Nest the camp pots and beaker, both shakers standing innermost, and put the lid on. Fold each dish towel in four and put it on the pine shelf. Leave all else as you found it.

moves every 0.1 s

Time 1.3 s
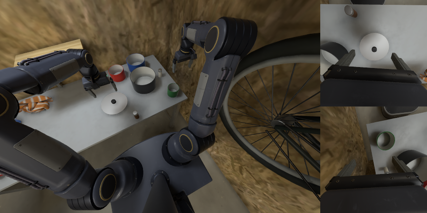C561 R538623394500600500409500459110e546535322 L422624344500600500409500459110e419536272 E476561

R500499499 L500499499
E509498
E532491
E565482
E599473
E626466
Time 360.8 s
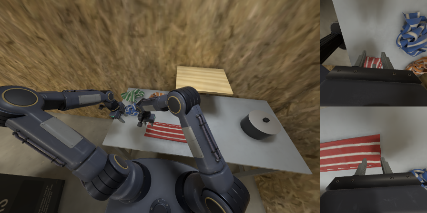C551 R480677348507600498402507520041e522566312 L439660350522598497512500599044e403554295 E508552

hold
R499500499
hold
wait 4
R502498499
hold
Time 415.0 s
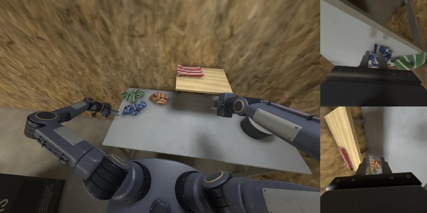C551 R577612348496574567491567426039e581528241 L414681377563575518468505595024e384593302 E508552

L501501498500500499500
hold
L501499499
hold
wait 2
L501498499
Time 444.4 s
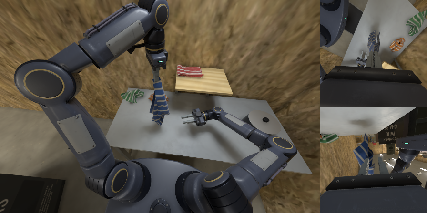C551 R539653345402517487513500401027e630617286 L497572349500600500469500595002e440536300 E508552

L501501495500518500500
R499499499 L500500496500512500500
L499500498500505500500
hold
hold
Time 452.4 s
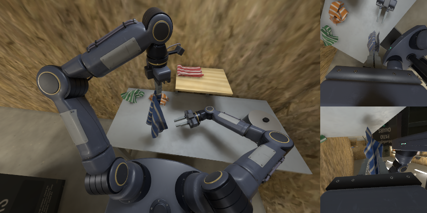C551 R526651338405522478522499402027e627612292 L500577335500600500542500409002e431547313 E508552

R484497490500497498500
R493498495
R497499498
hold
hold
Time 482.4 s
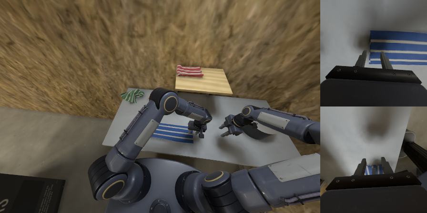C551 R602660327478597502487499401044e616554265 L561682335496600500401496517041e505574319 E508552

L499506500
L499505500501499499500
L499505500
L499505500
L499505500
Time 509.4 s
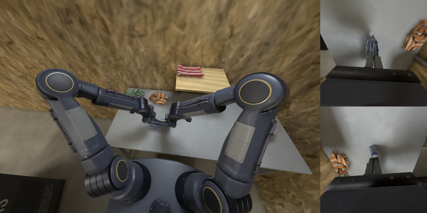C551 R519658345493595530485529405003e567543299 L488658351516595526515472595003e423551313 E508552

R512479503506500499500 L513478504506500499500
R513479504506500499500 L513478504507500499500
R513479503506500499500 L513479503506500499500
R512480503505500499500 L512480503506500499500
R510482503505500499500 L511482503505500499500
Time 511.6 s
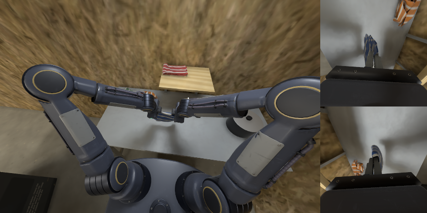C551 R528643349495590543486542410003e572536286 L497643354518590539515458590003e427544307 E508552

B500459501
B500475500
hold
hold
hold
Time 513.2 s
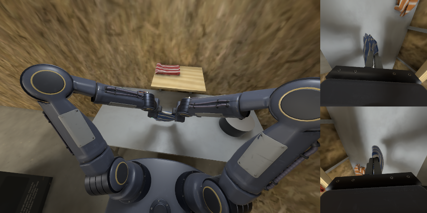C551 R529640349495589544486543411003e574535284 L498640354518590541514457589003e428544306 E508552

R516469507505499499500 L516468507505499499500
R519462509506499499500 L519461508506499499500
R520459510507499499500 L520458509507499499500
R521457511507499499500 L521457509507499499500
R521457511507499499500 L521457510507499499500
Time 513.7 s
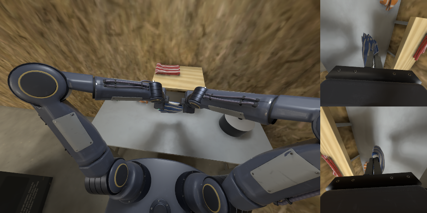C551 R539620355495584554488553416003e581532270 L508620360519584550512447584003e431539302 E508552

R520458510507500499500 L521457510507499498500
R519458510507500499500 L520458510508500498500e506497499
R520457511508499499500 L519457510509500498500e507498500
R519458511509499499500 L518458510509500499500
R518459511509500498500 L518459511510500499500
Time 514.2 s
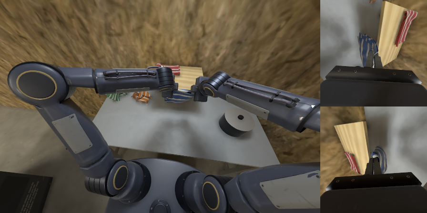C551 R549599361496576565490564424003e584530257 L518599365520576561510436576003e435537301 E508552

R517460511510501498500 L518460511510500499500
R517462513510500499500 L517463513510500498500
R518466516510500499500 L517466516509500498500
R517475523508500499500 L516476523508500499500
R515485529507500499500 L515485530508500499500
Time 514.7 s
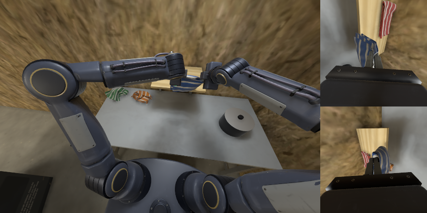C551 R558583370497565576491575435003e584530253 L527583375522566572509425566003e440537303 E508552

R515492536507500499500 L515493537508500499500
R514496538507500499500 L514496538507500499500
R514497538507500499500 L513497538507500499500e516515523
R514498538507500499500 L514497538507500499500
R514498539507501499500 L514498539506500499500
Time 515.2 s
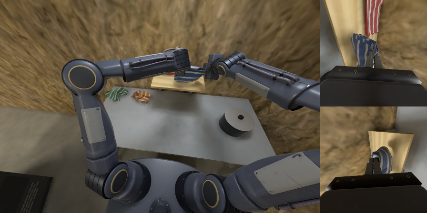C551 R565582390498557582493582443002e585532266 L534581395522557579508418557003e449544314 E508552

R513498539506501499500 L513498539506500499500
R511499539505500499500 L511500539506500499500
R511501539505500499500 L510501539506500499500
R510503539505500499500 L508502539505500499500
R508503540505500499500 L508503540504500499500
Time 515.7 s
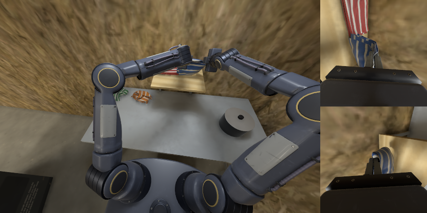C551 R571583411499550587494586450003e586539282 L540582416523550584507414550003e459552323 E508552

R508503540504500500500 L508503540504500499500e520526520
R507503539504500500500 L508503539504500499500e522528519
R508503538504500499500 L507503538504500499500e524529516
R507503534504500499500 L507503533504500499500
R505501524 L505501524504500499500
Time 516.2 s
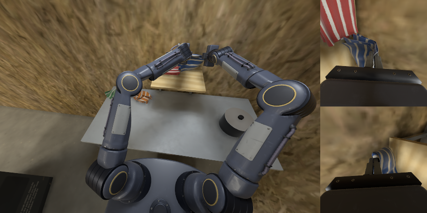C551 R575585430499545589494589455002e586550299 L544585435523545586506411545003e471565331 E508552

R502500515502500500500 L503499515
R500499506 L500498506
hold
hold
hold
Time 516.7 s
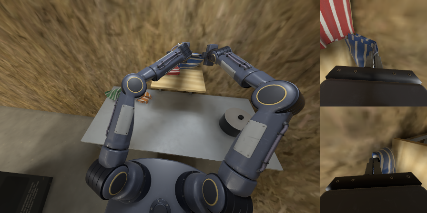C551 R575585433499544590494590456002e586553303 L544585438524544587506410544003e474569332 E508552

hold
hold
R498498498
R497498498 L498500498
hold
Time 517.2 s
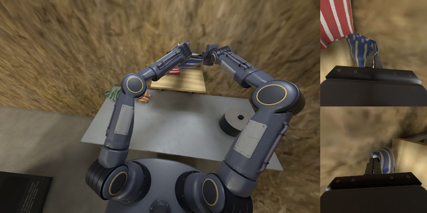C551 R575585433499544590494590456002e586553302 L544585438524544587506410544003e474569332 E508552

hold
hold
hold
hold
hold
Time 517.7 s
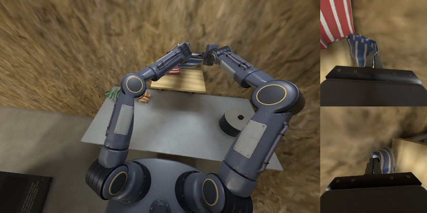C551 R575585433499544590494590456002e586553303 L544585438524544587506410544003e474569332 E508552

hold
hold
hold
hold
hold
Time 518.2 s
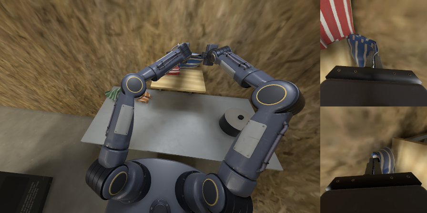C551 R575585433499544590494590456002e586553303 L544585438524544587506410544003e474569332 E508552

R500499501501500500500 L499499500
R500500503 L499500503501500500500
R501501507502500499500 L500501507502500500500
R501502510 L501502511
R501504511502500499500 L501503511502500500500
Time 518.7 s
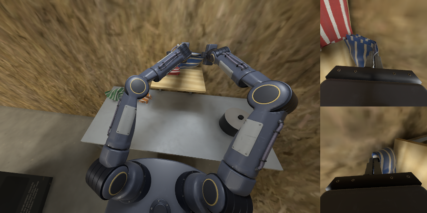C551 R575586436499542591495590458002e585555305 L544586441523542587506410542003e477571333 E508552

R501506510502500500500 L501505510
R500508504501500500500 L499508504
R500509498499501500500 L498510498499500500500
R498512493497500500500 L497512493497500500500
R497512491496500500500 L497512491496500500500
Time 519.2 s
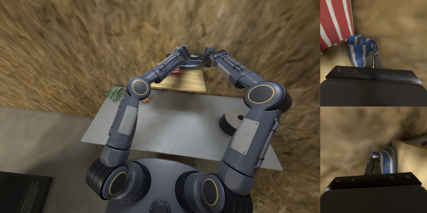C551 R576591438500543590495590457002e585558307 L545590443523543587506410543003e478574334 E508552

R498513489495500501500 L498513489495500500500
R498512489494500501500 L497513488495500501500
R498513488494500501500 L497513487494500501500
R497512487494500501500 L497512487494500501500
R497512487493500501500 L497512487493500501500
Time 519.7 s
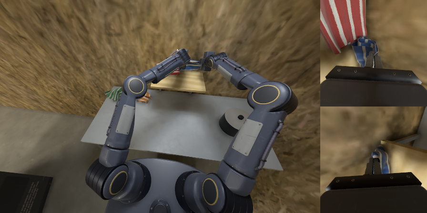C551 R575598432499553585493585448002e586556305 L544598437523553582507415553003e474572334 E508552

R497512487493500501500 L497512487493500501500
R497512487493500501500 L498513487493500501500
R498512487493500501500 L498512487493500501500
R498511489492500501500 L497512488492500501500
R498512490491500501500 L497511490492500501500
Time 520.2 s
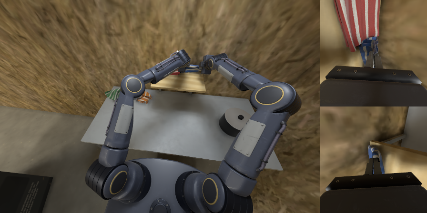C551 R574605427498563577492577437002e588556304 L543605431522563574508423563003e472572334 E508552

R498512491491500501500 L497512491491500501500
R498512490491500501500 L498512490490500501500
R498512490491500501500 L498512490490500501500
R498512490490500501500 L498512490491500502500
R498511491491500501500 L498511491491500502500
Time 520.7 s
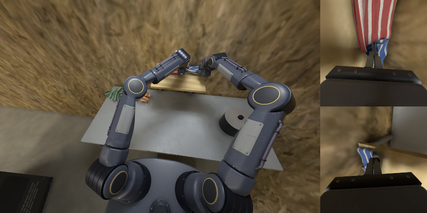C551 R574611423496575566490565425003e588558306 L542611427520575563510434575003e474574335 E508552

R498509491492500501500 L498510491492500501500
R498506493494500501500 L498507492494500500500
R498504495496500501500 L498504495496500500500
L499502497
R500500498499500500500
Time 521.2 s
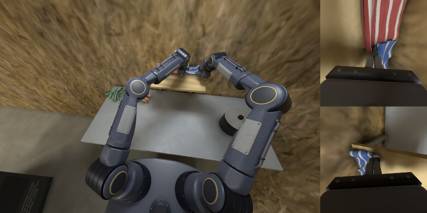C551 R573614420495580560489559420003e587560307 L542614425520580557511441580003e476576335 E508552

L499500498
R499499499
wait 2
R499499498 L499500497499500500500
R499499496499500500500 L499500496
R500500495498500500500 L499500495498499501500e504505500
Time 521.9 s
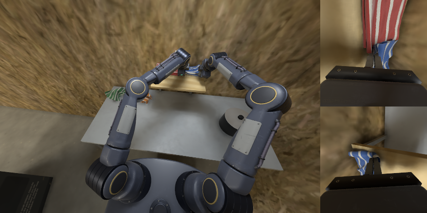C551 R573614420495580559489559420003e587560307 L542614424520580556511441580003e476576335 E508552

R499500494498500500500 L498500494497499501500e504506501
R499499494498500500500 L499500493497500501500
R499499494498500500510 L498499494498500500510
R499499495499500500507 L498499494498500500506
R499498495499500500514 L498499495499500500513
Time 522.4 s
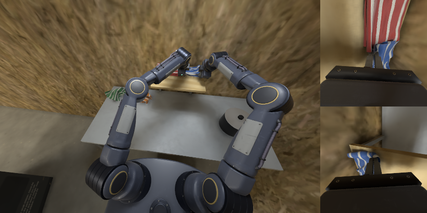C551 R573614418495582557489556418003e588559307 L542614422519582554511444582005e476576336 E508552

R499498495 L499498495
R498497494500500500514 L498498494500500500506
R498498491 L498498491
R498498489500500500512 L497497489
R497498488 L497497488
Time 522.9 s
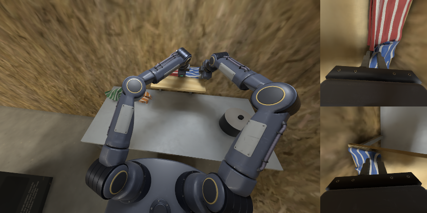C551 R573614415495582557489556418022e589556304 L542614419519583553511445583019e473574335 E508552

R497497488 L497497488500500500505
R497496487 L498496487
R498493486500500500504e505494490 L498493485
R497489484 L497488484
R498485482500500499503 L495485482500500500504
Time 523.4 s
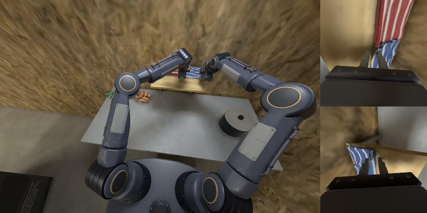C551 R572611408495582557489556418026e590552298 L541611412518583553511445582024e468569334 E508552

R497483480 L493483480
R497484474 L487484477499500500500
R498486467 L480486474
R500487460501500500505 L473488471498500500505e466483490
R501488455 L468489467498500500500e462482487
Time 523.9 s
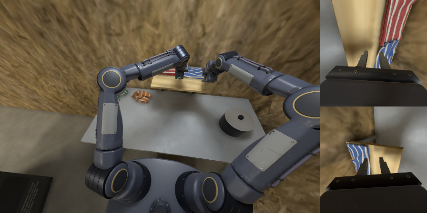C551 R572604394496582557490557418034e592543285 L533604401518583552511445583033e456559329 E508552

R501490453500500500503 L466490466497500500500e462482484
R501491454500500500500 L466491466e464482480
R501491454500500500503 L466491466497500500505
R501493453500499501500 L466491466497500500500
R500498455 L465495468496500501500
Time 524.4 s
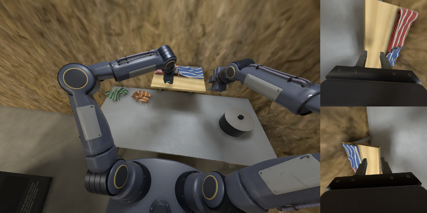C551 R573599371496581558490557419040e591534262 L517599384519585549511449585038e437549317 E508552

R498508458500498502500 L465503470495500501500
R497519462500497504500 L466512475493500501500
R496528464501497505500 L465522479491500501500
R496531466501497505500 L465528481489500501500e477504491
R496530469500496505500 L465530482489500502500e478506493
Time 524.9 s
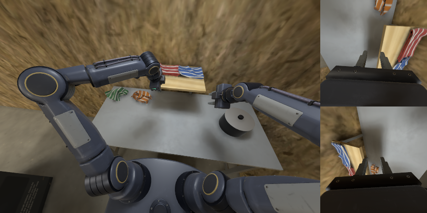C551 R572609352488580559490558419040e585530246 L499607372517591538511460591038e424546307 E508552

R496525474500497504500 L465531482489500502500
R498516482500498503500 L466531482489500502500
R499509489 L466530482489500501500
R500503495500499501500 L468528484490500501500
L474522487492500501500
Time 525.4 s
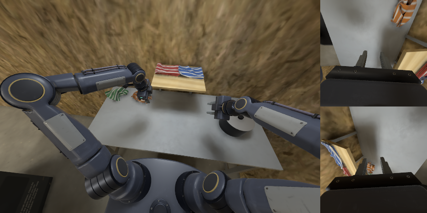C551 R571617344482579558490557419040e584530243 L482622363515597520512478597038e414548303 E508552

L482516490494500501500
L491508493
L496503497
hold
hold
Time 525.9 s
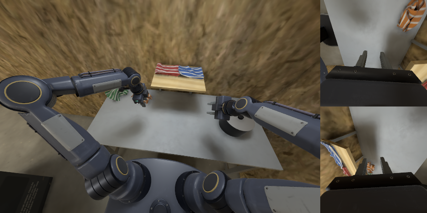C551 R571617344482579558490557419040e584530243 L477627361514598515512483598038e412549302 E508552

hold
hold
hold
R500500499 L501499499
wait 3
R500497501 L503496500501500500500
R500494503501501499500 L508491502503500500500
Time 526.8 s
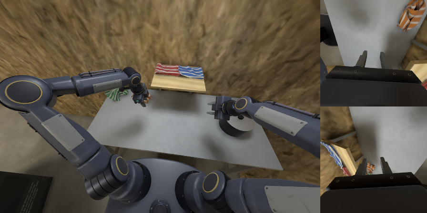C551 R571618344482579558490557419040e584530243 L478627361514598515512483598038e412549302 E508552

R500489508501502498500 L517483504506500499500
R500484511501502497500 L524475505509500499500
R500481515501502496500 L529469506511500499500e512491499
R500479516501503496497 L532466508513500498500e513492500
R499478518502503496500 L534465508513500498500
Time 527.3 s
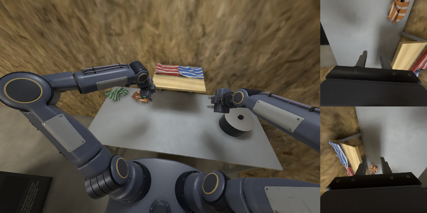C551 R571610351488579560490559420040e585530245 L490614364516594531512467594038e418545302 E508552

R499478517502503496500 L533466508513501498497
R499479519502503496500 L534469510513501498500
R500482520502502497500 L533476514512500498500
R500488525503501498500 L535484520511500498500
R501493529503501498500 L536492525510500499500
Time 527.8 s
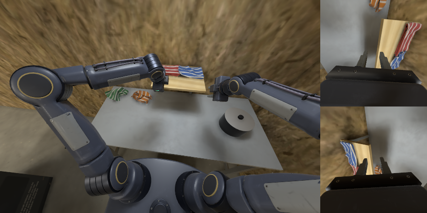C551 R571601362495577563490562423037e588531251 L507601372519585550511448585035e428543306 E508552

R502497533504501499500 L537498528509500499500
R502498534504500499500 L536499529509500498500e528513528
R502499534505500499500 L536499529509500498500e529514526
R501499534505500499500 L535499528509500499500e530514523
R501500533505500500500 L533501528509500499500
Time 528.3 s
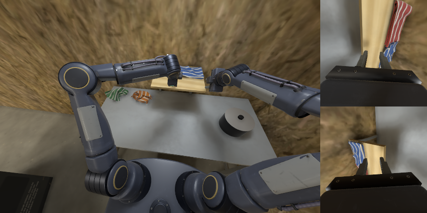C551 R571600379497573568491568427037e592535266 L526600387520576562510436576035e443549319 E508552

R501501531504500500500 L529503527508500499500
R501504528 L522505524505500499500
R500507525502500499500 L515508521503500499500
R499510521 L508511518
R499511519 L507512517
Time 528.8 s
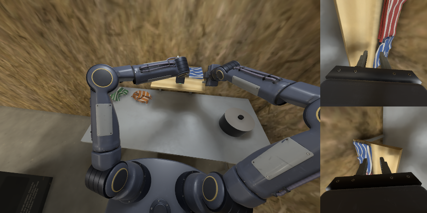C551 R572603393497570571491571430037e592540279 L536603398521571568509430571035e453556326 E508552

R499512518 L506512517
R499512518 L506512517
R499511518 L505511516
R500510516 L505509514
R499507511 L504507510
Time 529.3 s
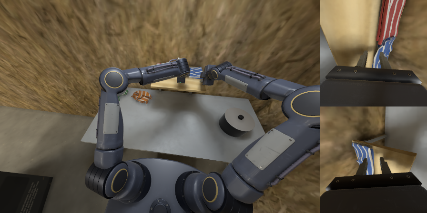C551 R572610403497570571491571430037e592545288 L540610408521571568509430571035e459562330 E508552

R499504506 L502504506
R499500502
L499499500
hold
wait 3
L498499499
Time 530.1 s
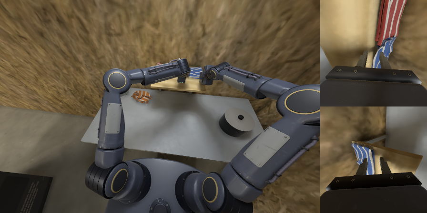C551 R572611405497570571491571430037e592546290 L541611409521571568509430570035e460563331 E508552

hold
hold
hold
L499499499500500500503
R499500501 L499499500
R499500502 L500500501500500500505e500506504
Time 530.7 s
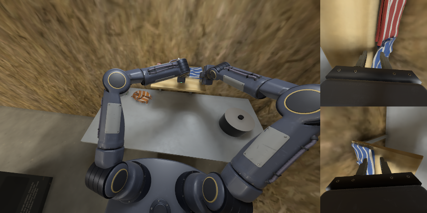C551 R572611405497570571491571430037e592546291 L540611410521571568509430571038e460563331 E508552

R500501504e504507506 L500500503
R500501504 L500500504501500500500
R500501505 L500500504
R499500504 L500499504
R499501505 L500499505
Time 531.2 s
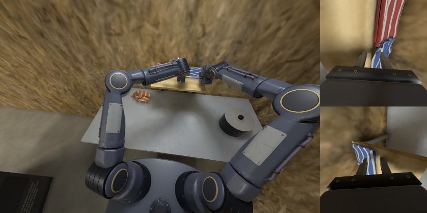C551 R572612408497570571491571430037e593549293 L541611412521570568509429570040e461565332 E508552

R500501505 L500499504
R499499498 L499499498
hold
R499499496
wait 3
R500500499 L500500499
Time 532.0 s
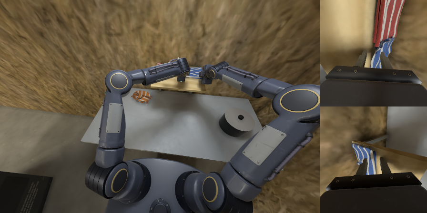C551 R572612408497570571491571430037e593549293 L541611413521570568509429570040e461565333 E508552

R500500500500500501500
R500500502 L500499501
R500499504 L500498503
R500499505 L500499505
R500499505 L500499505
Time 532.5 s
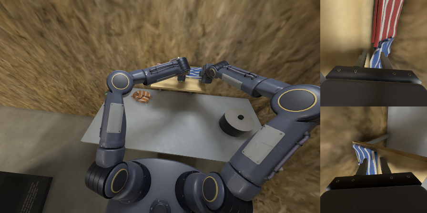C551 R572612410496570571491570430037e593550294 L541611414521570568509429570040e462566333 E508552

R500499505 L500499505
R500499504 L500499504500500499500
R500499504 L500499504
R500499504 L500499505
R500499504 L500499505
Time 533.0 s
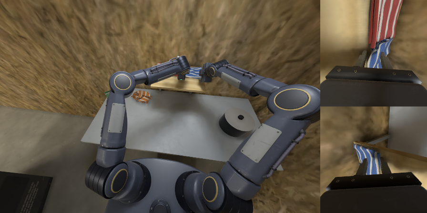C551 R573612413496570571491571430037e593552296 L542611417521570568509429570040e463568334 E508552

R500499504 L500499505
R500499504 L500499505
R499499505 L500499505
R500499505 L500499505
R500499504 L500499504
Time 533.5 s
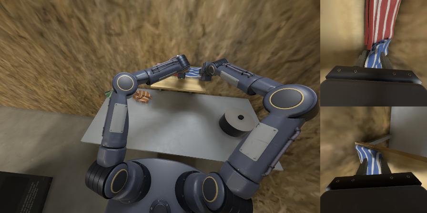C551 R573612416496570571491571430037e593554299 L542611420521570568509429570040e465569334 E508552

R500499503 L500499503
R499499503 L500499503
hold
hold
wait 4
R498499499
